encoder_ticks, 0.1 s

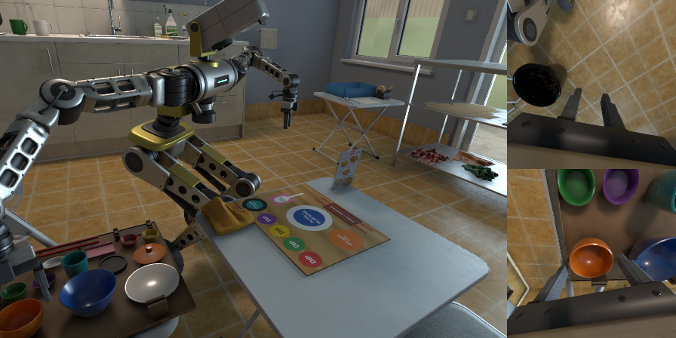R joints 84 114 -129 51 138 -51 -58, 43 -766 498, 22 -9 -97, 40 92 1, 91. L joints 47 105 -61 131 89 -73 29, 265 399 597, 0 0 -100, 0 100 0, 36. Torso joints 88. Base. Camera 605 -1009 1012, -31 86 -41, 93 35 4
3006,3345,578,2626,3615,1468,1386,91,2581,3241,1351,3535,3061,1215,2373,36,88,0,0,2048

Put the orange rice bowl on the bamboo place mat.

3100,3340,512,2593,3585,1466,1383,91,2586,3240,1347,3535,3060,1213,2373,36,88,0,0,2048
